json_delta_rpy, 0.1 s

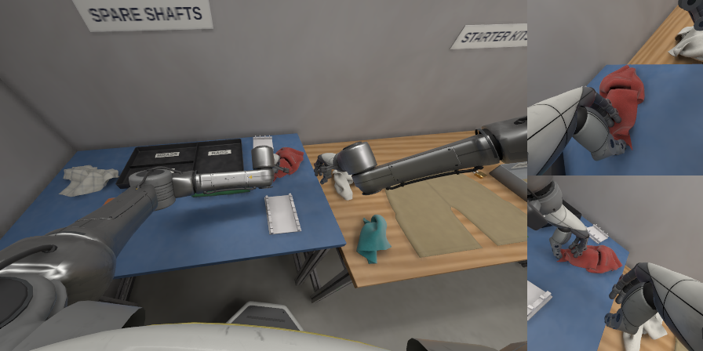R 622 -183 92, 0 0 -100, 98 21 0, 26, tips 15 30 134, 25 72 135, 7 72 135, -12 72 132. L 692 9 17, 4 0 -100, -98 20 -4, 31, tips 15 -27 134, 25 -73 136, 6 -75 135, -11 -75 131. Base. Head 5 48. Camera 135 6 629, 66 6 -75, 9 -100 0

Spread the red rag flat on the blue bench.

{"left": {"position": {"x": 1.7, "y": -0.2, "z": 0.0}, "grip": 0.23, "thumb": {"thumb_x": 0.3, "thumb_y": -1.1, "thumb_z": 0.0}, "index": {"index_x": 0.0, "index_y": 1.6, "index_z": 0.0}, "middle": {"middle_x": 0.0, "middle_y": 1.3, "middle_z": -0.5}, "ring": {"ring_x": 0.0, "ring_y": 1.7, "ring_z": 0.0}}}
